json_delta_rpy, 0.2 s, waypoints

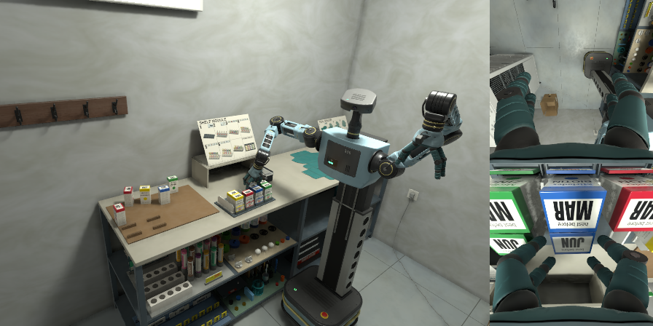R 333 -434 114, 4 -31 -95, 100 5 2, 72, tips 18 -43 131, 19 45 131, -19 33 131, -19 -33 131. L 343 438 580, 0 0 -100, 0 -100 0, 112, tips 19 66 131, 19 -66 131, -19 -66 131, -19 66 131. Base. Camera 1406 787 969, -58 -70 -40, -79 62 6

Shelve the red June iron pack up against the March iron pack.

{"right": {"position": {"x": -0.3, "y": -0.3, "z": 0.2}, "grip": 0.61, "thumb": {"thumb_x": 0.0, "thumb_y": -0.3, "thumb_z": -0.1}, "index": {"index_x": 0.0, "index_y": -5.2, "index_z": 0.0}, "middle": {"middle_x": 0.0, "middle_y": 5.8, "middle_z": 0.8}, "ring": {"ring_x": 0.0, "ring_y": -4.5, "ring_z": 0.0}}, "left": {"position": {"x": -0.2, "y": 0.1, "z": 0.2}, "rotation": {"roll": 0.0, "pitch": 0.1, "yaw": 0.0}}, "base": {"forward": 0.1, "left": 0.0, "turn_left": 0.0}}
